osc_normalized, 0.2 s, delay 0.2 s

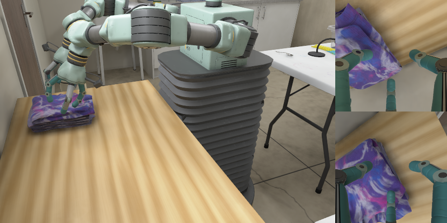R 635 -97 101, 42 1 -91, -78 -50 -37, 74, tips 0 -45 146, 39 22 147, -39 22 146. L 626 90 102, 42 0 -91, 0 100 0, 73, tips 0 45 146, 39 -23 147, -38 -22 147. Base. Camera 582 949 509, -31 -82 -49, -93 36 0

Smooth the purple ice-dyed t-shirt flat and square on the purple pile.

[-0.003, 0.000, -0.030, 0.000, 0.000, 0.000, -0.04, 0.000, 0.000, 0.000, 0.000, 0.000, 0.000, 0.000, 0.000, 0.000, 0.002, 0.001, -0.024, 0.000, 0.000, 0.000, -0.03, 0.000, 0.000, 0.000, 0.000, 0.000, 0.000, 0.000, 0.000, 0.000, 0.000, 0.000, 0.000]
